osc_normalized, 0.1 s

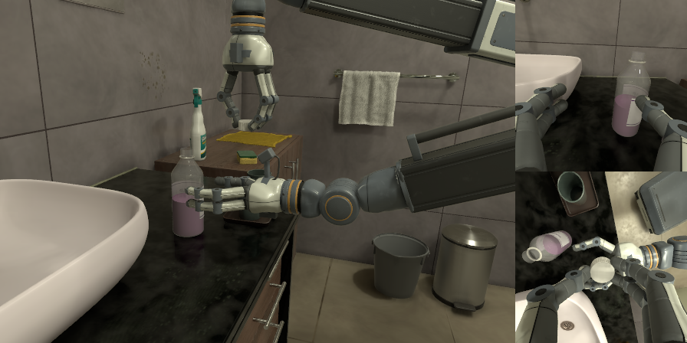R 726 -123 258, -1 0 -100, -89 46 1, 22, tips 0 -20 145, 12 19 146, -12 18 147. L 792 -100 131, 94 -33 -6, -34 -94 -1, 90, tips 0 54 145, 12 -53 147, -12 -53 147. Camera 699 568 356, 0 -96 -27, -100 -1 3

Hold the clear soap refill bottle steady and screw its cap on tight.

[0.007, -0.003, 0.005, -0.004, -0.012, 0.013, 0.89, 0.000, 0.000, 0.000, 0.000, 0.000, 0.000, 0.000, 0.000, 0.000, 0.020, -0.064, -0.037, 0.003, -0.004, -0.015, -0.43, 0.000, 0.000, 0.000, 0.000, 0.000, 0.000, 0.000, 0.000, 0.000]
